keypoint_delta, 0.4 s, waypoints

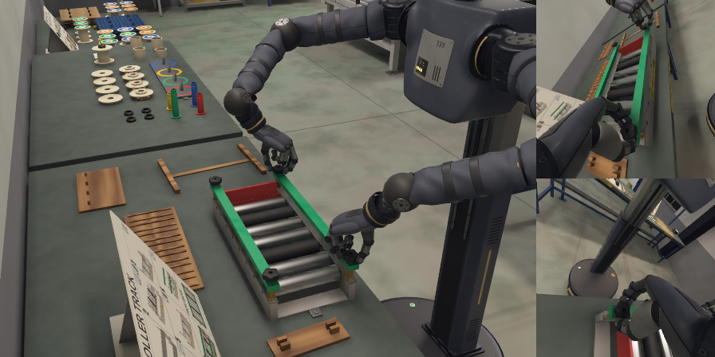R 18 714 1344, 0 100 1, 99 0 -15, 28, tips 14 25 124, 24 68 125, 7 67 126, -10 40 59, -21 40 53. L 164 715 945, 0 100 -1, 82 0 -58, 28, tips 16 -26 124, 24 -69 126, 6 -67 125, -9 -40 58, -21 -40 53. Base. Camera 830, -1 49 87, 100 2 0

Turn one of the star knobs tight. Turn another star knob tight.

R500500500522499515479499487t502513497i499494498m500492497r499501497l500501498 L501500501474500498527500503t500492498i499506499m500504499r500500499l500499499 B500500500
